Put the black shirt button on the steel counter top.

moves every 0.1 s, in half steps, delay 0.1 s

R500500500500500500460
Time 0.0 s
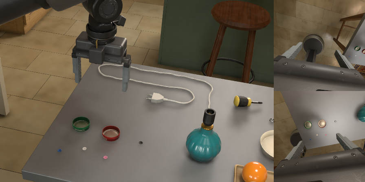C536 R488640451500600500597500476110e494544395 L380618499500600500597500476110e321522484

R506504500500500500460
R517512497500500500460
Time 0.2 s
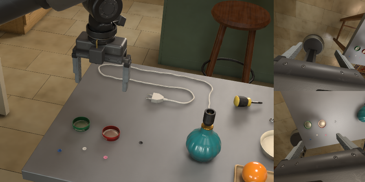C536 R488640451500600500597500476103e494544395 L380618499500600500597500476110e321522484

R535526495500500500460
R558544491500500500460
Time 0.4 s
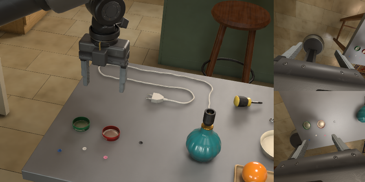C536 R491642450500600500597500476074e494545395 L380618499500600500597500476110e321522484

R572560491500500500468
R578570491
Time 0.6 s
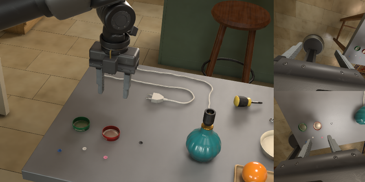C536 R498648449499600500597501476046e496548395 L380618499500600500597500476110e321522484

R570578490
R561586491
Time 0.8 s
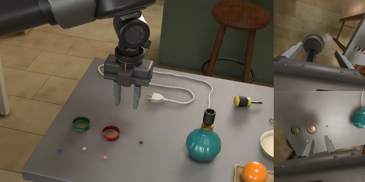C536 R506656448499600500597501476036e498553396 L381618499500600500597500476110e321522484

R544586495
R528582496
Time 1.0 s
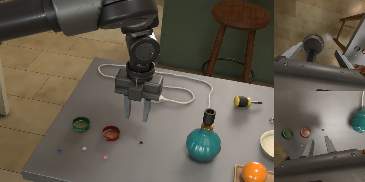C536 R512666447499600500597501476036e499559398 L380618499500600500597500476110e321522484

R513564498
R503542500
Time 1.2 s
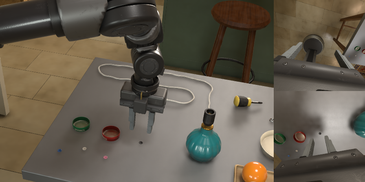C536 R515675447499600499597501476036e500564401 L380618499500600500597500476110e321522484

R499522501
R499510501
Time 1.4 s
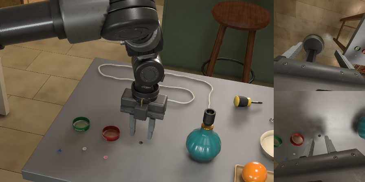C536 R515679447500600500597500476036e501567403 L381618499500600500597500476110e321522484

hold
R500500500
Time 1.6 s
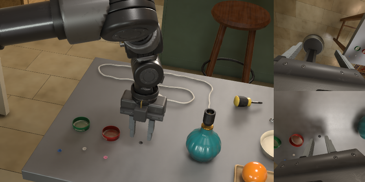C536 R515679447500600500597500476036e501567404 L380618499500600500597500476110e321522484

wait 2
R499500499500500500485
R500502500
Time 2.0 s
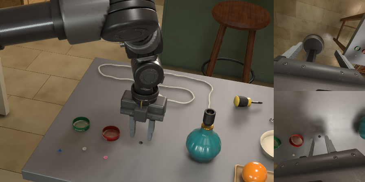C536 R515679447500600500597500476036e501567403 L380618499500600500597500476110e321522484

R500506500
R499508501
